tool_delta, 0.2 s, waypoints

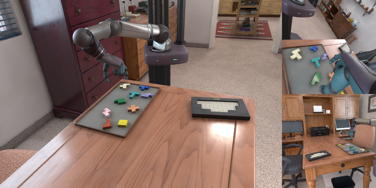R -139 415 878, 1 100 1, 98 -1 21, 50, tips 15 2 124, 16 91 125, 6 44 74, -10 40 66, -21 39 60. Camera 550, -3 50 87, 100 6 0

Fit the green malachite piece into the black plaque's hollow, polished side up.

R500500540500499500499t500500500m500500500r500500500l500500500
